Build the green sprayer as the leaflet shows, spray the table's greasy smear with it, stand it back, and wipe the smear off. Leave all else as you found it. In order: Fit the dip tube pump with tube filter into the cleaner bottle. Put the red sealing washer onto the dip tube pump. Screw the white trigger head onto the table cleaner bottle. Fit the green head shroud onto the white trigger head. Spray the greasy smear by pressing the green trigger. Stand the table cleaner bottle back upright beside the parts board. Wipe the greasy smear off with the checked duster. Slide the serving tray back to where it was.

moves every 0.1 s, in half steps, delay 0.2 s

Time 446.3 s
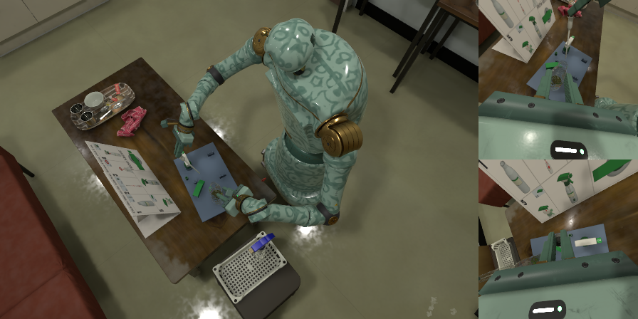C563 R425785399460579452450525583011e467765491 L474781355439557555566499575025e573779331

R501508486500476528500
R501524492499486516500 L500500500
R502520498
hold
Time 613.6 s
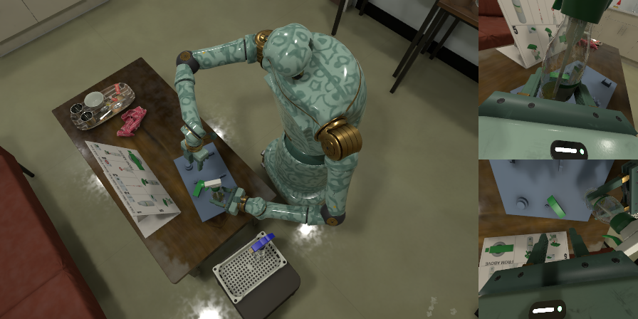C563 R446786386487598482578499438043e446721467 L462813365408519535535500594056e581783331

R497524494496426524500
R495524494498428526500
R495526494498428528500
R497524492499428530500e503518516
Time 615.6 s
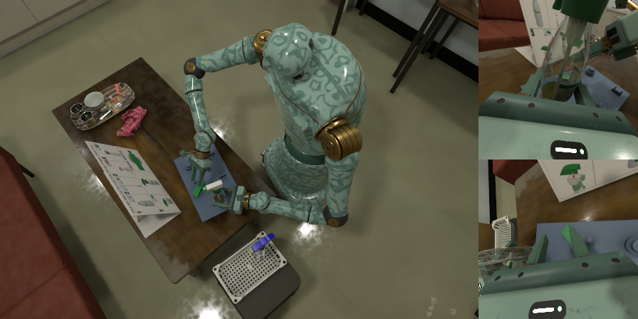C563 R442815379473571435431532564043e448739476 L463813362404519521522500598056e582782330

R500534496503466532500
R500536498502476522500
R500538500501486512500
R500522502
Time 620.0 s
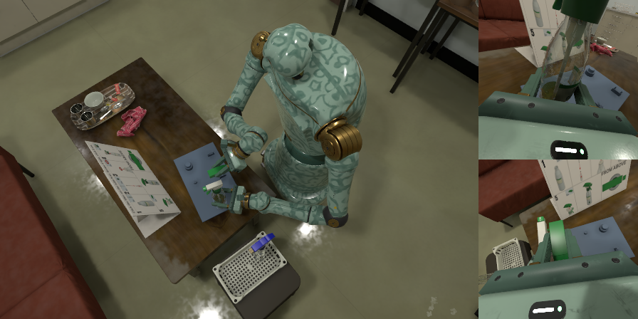C563 R469769371428564472463500593027e484773443 L463813362404519522522500598056e582782329

R489506471483498491500
R495508466479498492500
R499508470481498492500
R500506476490500495500
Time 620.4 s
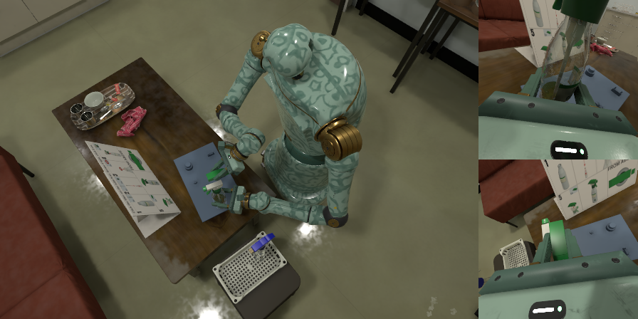C563 R467770367431564467463508593027e478769443 L463813362404519521522500598056e582782329

R502504480496500498500
R507502485498500498500
R505500492502500500500
R502500496506500503500
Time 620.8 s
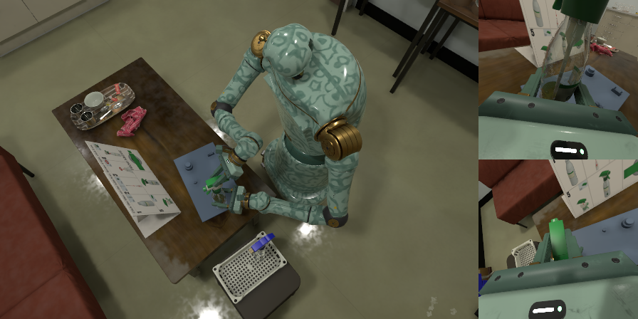C563 R467772361433563461463517592027e474765442 L463813362404519521522500598056e582782329

R502502498513498507500
R502504498521498508500
R498506498521500508500
R496506498514500505500
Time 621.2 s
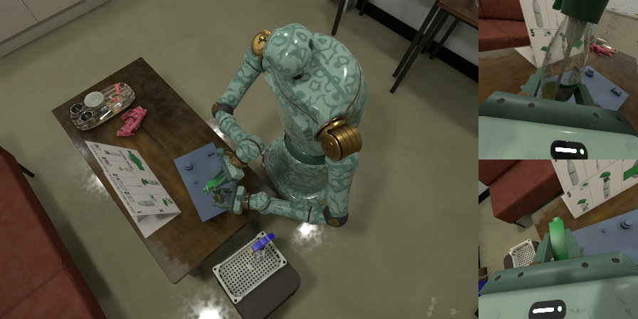C563 R467772360432564464463511592027e476764440 L463813362404519522522500598056e582782330

R494504501508500503500
hold
hold
hold
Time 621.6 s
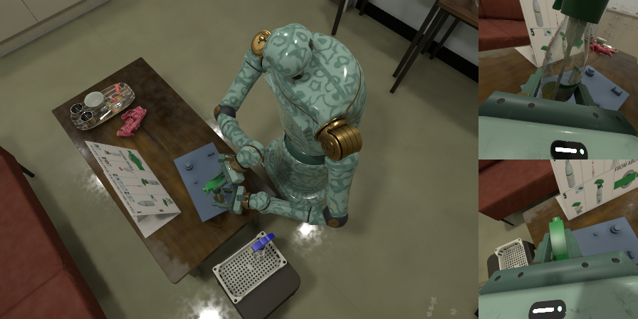C563 R467774359429565472462499593027e478764437 L463813362404519522522500598056e581782329

R500508502
R500518502
R500520500
R500522500
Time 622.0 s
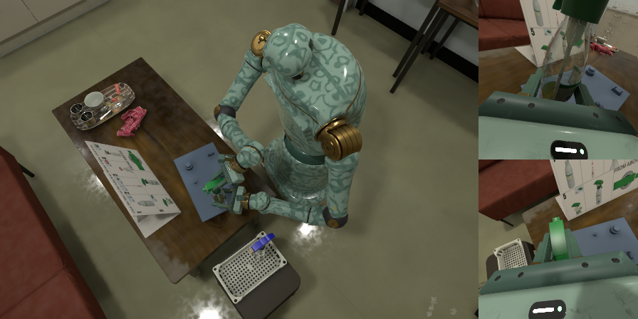C563 R466774360429564472462498593027e478764437 L463813362404520522522500598056e581781329

R500526502
R500530502
R500528502
R500522502
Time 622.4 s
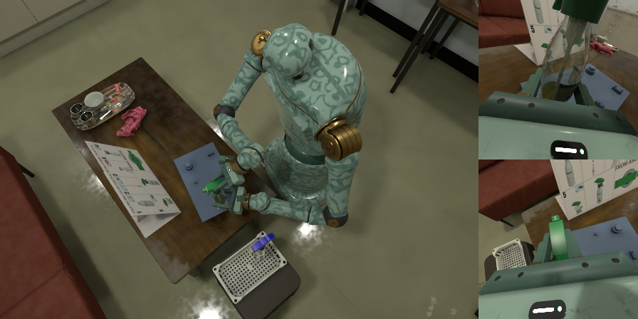C563 R466777359428564472463499593027e477764438 L463815362405520522522499598056e582782330

R500510502
R498498500
R500490500 L498482500498500504500
R500486502e500494496
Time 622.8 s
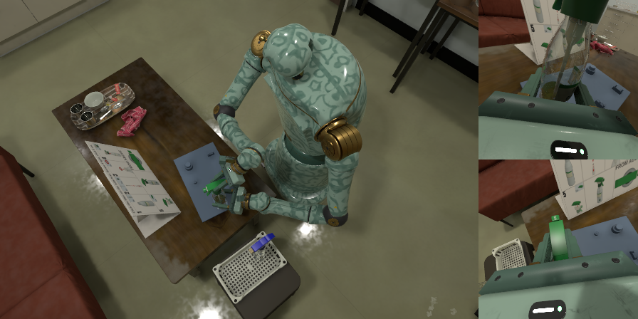C563 R467777360428563472463499593027e477764438 L463815362404520522522499598056e582782330

R500490502
hold
hold
R502498500
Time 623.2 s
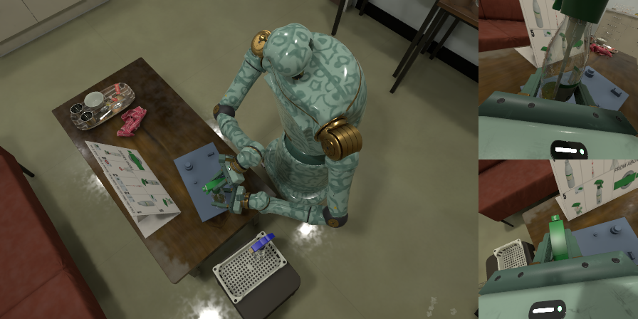C563 R466775360428564472462499593027e477763437 L463812362404519522522500598056e581781329

R502502500502500500524
hold
hold
hold
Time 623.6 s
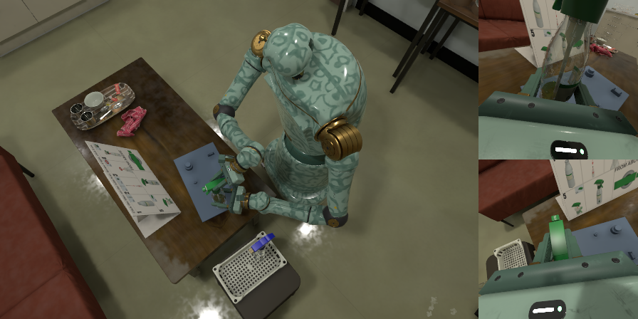C563 R466775359428564472463499593031e477763437 L463813362404519522522500598056e582782330

R502496502
R500476502
R500456502498500500500
R499454508490496503500
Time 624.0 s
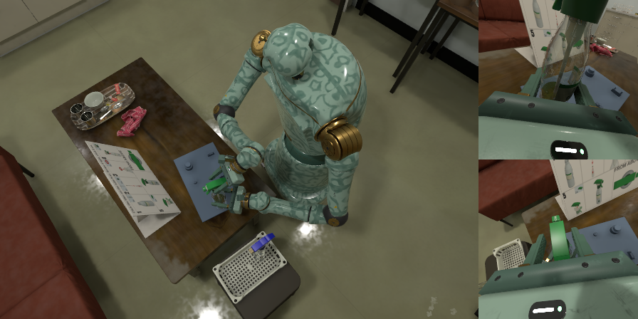C563 R466775360429564472463498593051e478764437 L463813362404519521522500598056e582782330

R495462514478494504500 L500498504
R492470523462502503500 L499492516504508500500
R491472529448514499500 L497484530506516499500
R487472537435518496500 L494480541508522499500
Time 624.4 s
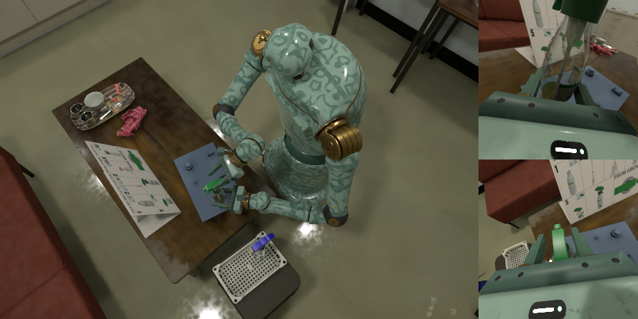C563 R466766361429561465460506592051e476763439 L463813362404519522522500598056e582782330

R484472546429518494500e466510575 L492478549510526497500
R483472554427518494500e471510581 L493478553508528497500
R483474558427516494500e480510586 L495478553508528495500
R480476564427514494500e482506596 L495478559507530493500
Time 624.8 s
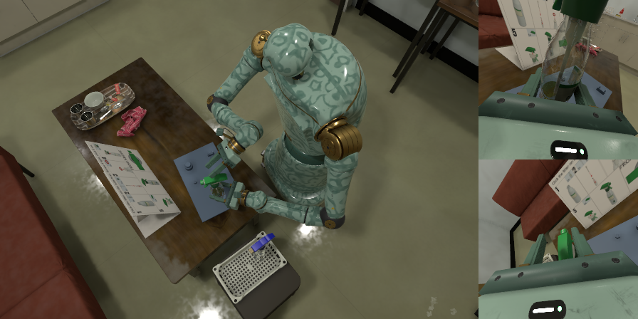C563 R463760369425542449471548583051e469766453 L462809371409518537537494593056e577780327

R476480572427512496500e485502604 L493480561505534492500
R475488581432508500500e488494615 L494482565503536490500
R474494589436502506500e491482625 L494482567503536486500
R473502599447494513500e494462639 L494482571498536482500
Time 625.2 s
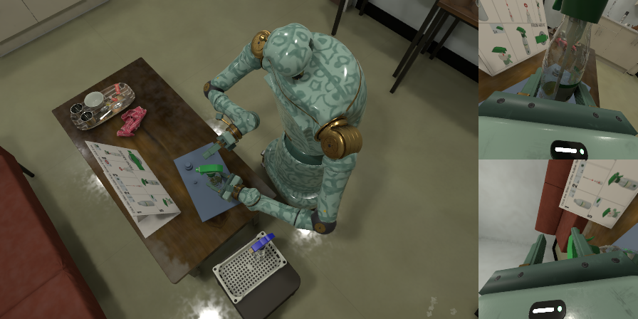C563 R459755383420515441482587547051e465767474 L460805383421519558556487582056e567776322

R471510607462488519500e499442647 L494486571494536478500
R473520609480480526500 L494490571492534475500
R475528609499472530538 L494494571488532473500
R477540604517464531500 L494496569483530471500
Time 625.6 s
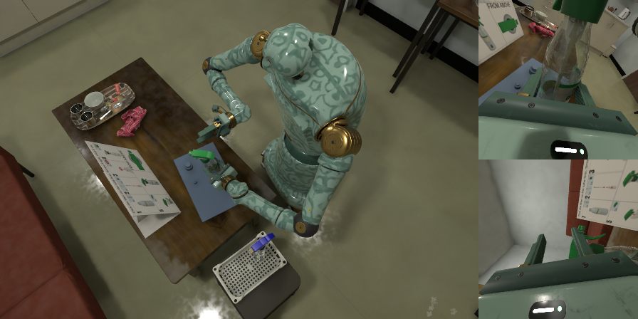C563 R453756404423485438475596508051e464759504 L459802399442528576574478564056e548765318

R477550600533460527500 L494498567479526470500
R476560592546460520500 L494502565475522468500
R475568584553462513500 L493504561471518468500
R476568568553468507500 L495504553471512470500
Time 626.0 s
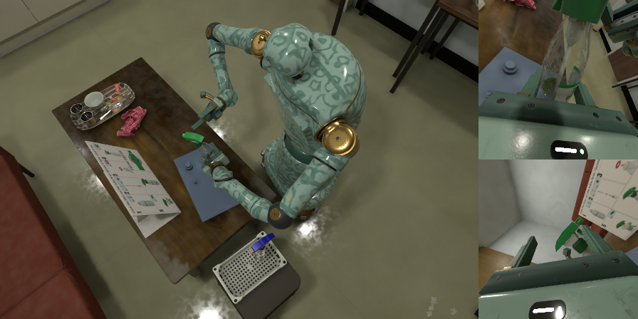C563 R448764427446478419454588507089e471737532 L457802414469547582580467549056e525751323

R477562552546476502500 L496504547474506474500
R479548534536486499500 L497504534478504480500
R484532520524494498500 L496502522485502485500
R493516509514496499500 L497498512491500493500
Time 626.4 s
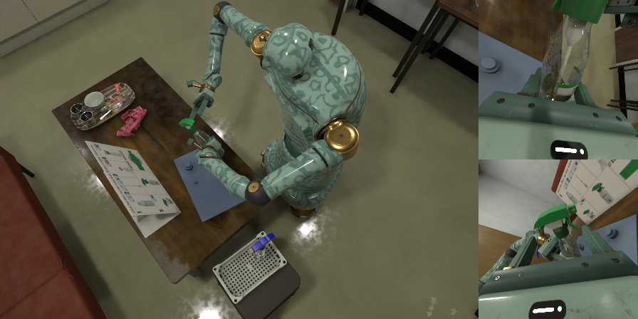C563 R443779442468508406445580526089e480724543 L456803426491568573577458549056e508737339

R498504502
hold
hold
hold
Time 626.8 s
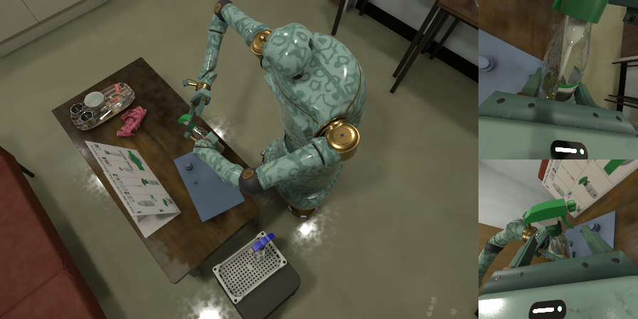C563 R441783445472520406445577533089e481723544 L455804430496574567574457552056e504734346

hold
R504498498
hold
hold
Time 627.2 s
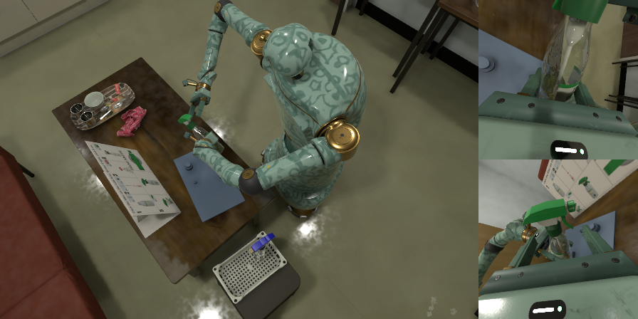C563 R441783445472520406445577533089e481723544 L455804430496574567574457552056e505734346

R502498500
hold
hold
B501498500
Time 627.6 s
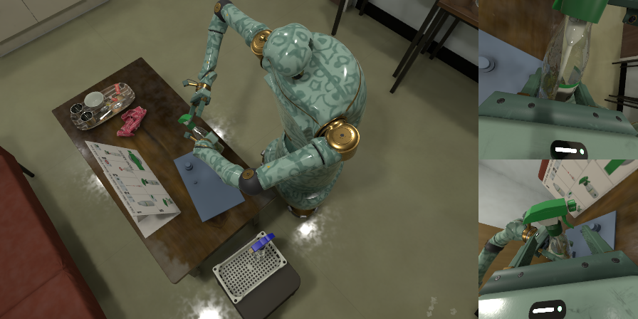C563 R441783445472520406445577533089e480723544 L455804430496574567574457552056e505734346

B502491498
B504481496
B506472494
B508464492
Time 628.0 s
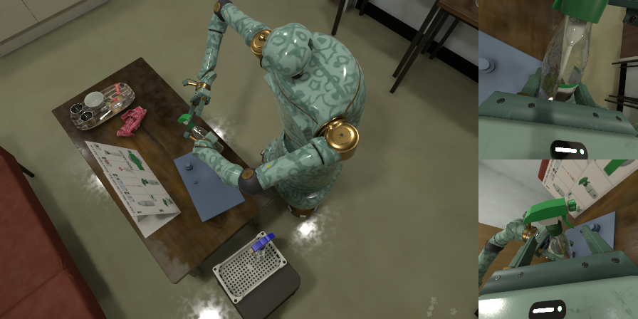C563 R440783446471520406445576533089e480723545 L454804431496574567574457551056e503734347

B510456490
B512448489
B513442488
B514439487
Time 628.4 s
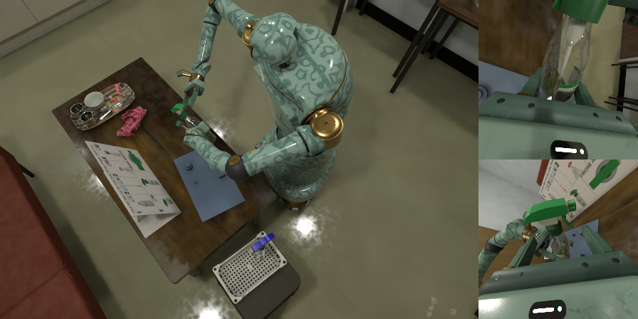C563 R430783462469520407446577535089e472723560 L444804446498574567576457550056e491734361

B515436486
B515434486
B514434486
B514437487
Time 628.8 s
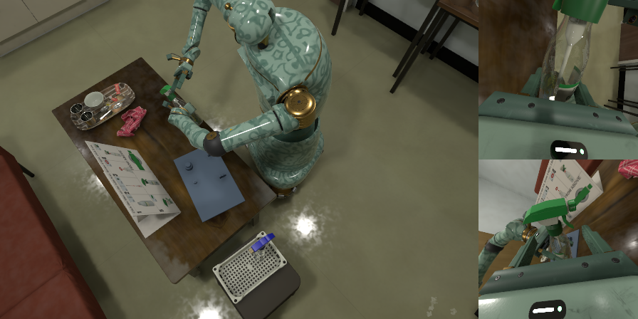C563 R414783489465520408447577537089e460723586 L427804473500574567577457547056e471734386

B514440488
B512445488
B511451489
B509459491
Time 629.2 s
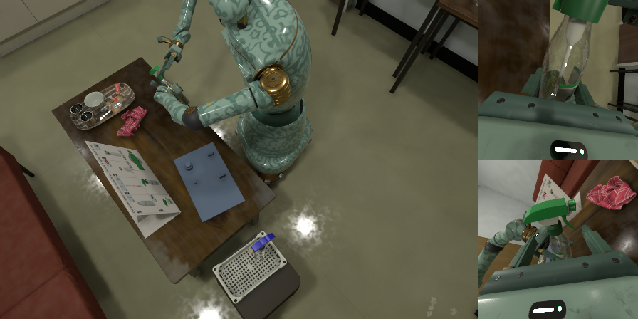C563 R398783519462520410449577539089e448723613 L411804502503574567579457544056e451734413

B508467493
B506476495
B503485497
hold
